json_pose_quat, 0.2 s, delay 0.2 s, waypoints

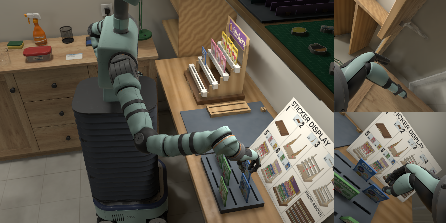R 474 -613 1003, 7 3 -100, 99 14 8, 11, tips 12 28 105, 18 51 106, 3 52 106. L 65 375 730, 47 33 -82, -67 -47 -57, 81, tips 13 10 103, 18 -89 104, 3 -90 105. Base. Camera 172 -1349 1844, 4 79 -62, 100 -5 -1
{"right": {"position": [0.474, -0.613, 1.003], "rotation": [0.020, 0.656, 0.754, 0.034], "gripper": 0.011, "thumb": [0.012, 0.028, 0.105], "index": [0.018, 0.051, 0.106], "middle": [0.003, 0.052, 0.106]}, "left": {"position": [0.065, 0.375, 0.730], "rotation": [0.266, -0.847, 0.439, -0.138], "gripper": 0.081, "thumb": [0.013, 0.010, 0.103], "index": [0.018, -0.089, 0.104], "middle": [0.003, -0.090, 0.105]}, "base": [0.000, 0.000, 0.000]}

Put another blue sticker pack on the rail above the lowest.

{"right": {"position": [0.475, -0.627, 0.980], "rotation": [0.022, 0.657, 0.753, 0.030], "thumb": [0.013, 0.028, 0.105], "index": [0.018, 0.052, 0.106], "middle": [0.003, 0.051, 0.106]}, "left": {"position": [0.066, 0.376, 0.729], "rotation": [0.262, -0.848, 0.440, -0.139]}}
